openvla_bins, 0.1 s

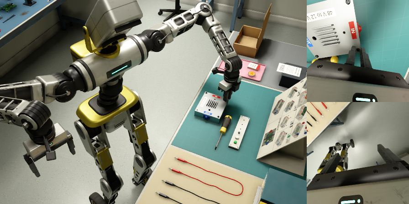R -300 181 966, 2 70 71, -76 48 -45, 110. L 363 -21 1561, 3 70 71, 76 -47 44, 15. Base. Camera 2005, -2 -70 -71

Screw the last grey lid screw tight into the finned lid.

128 128 128 128 128 128 255 128 127 127 128 128 128 52 128 128 128
